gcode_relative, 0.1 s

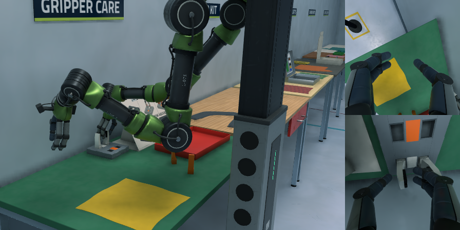R 688 -160 82, 25 6 -97, -2 100 5, 44, tips 0 -31 146, 12 30 147, -12 30 146. L 443 420 258, 24 9 -97, 85 -51 17, 48, tips 0 33 146, 12 -32 147, -12 -32 147. Base. Camera -474 1321 697, 46 -85 -26, -88 -48 4

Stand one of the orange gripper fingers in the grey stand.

T1 G91 G1 X0.0 Y0.0 Z0.0 A0.0 B0.0 C0.0 S43.6
T2 G91 G1 X0.0 Y0.0 Z0.0 A0.0 B0.0 C0.0 S36.5
T2 M100 (thumb) 0.0 -7.1 -1.3
T2 M100 (index) 0.0 5.6 -1.3
T2 M100 (middle) 0.0 5.6 -1.3
